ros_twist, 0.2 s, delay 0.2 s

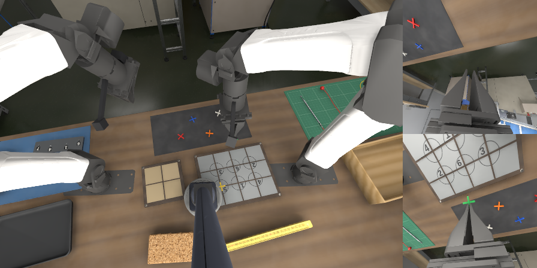R 168 -98 62, -10 -9 -99, 3 100 -9, 2. L 271 203 113, 36 -15 -92, 35 94 -1, 13. Camera -78 7 571, 45 -2 -89, -4 -100 0

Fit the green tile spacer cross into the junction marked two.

right_twist: {linear: {x: -0.100, y: -0.081, z: -0.019}, angular: {x: -0.13, y: -0.21, z: 0.36}}
right_gripper: {position: 0.000}
left_twist: {linear: {x: 0.000, y: 0.000, z: 0.000}, angular: {x: 0.00, y: 0.00, z: 0.00}}
left_gripper: {position: 0.013}
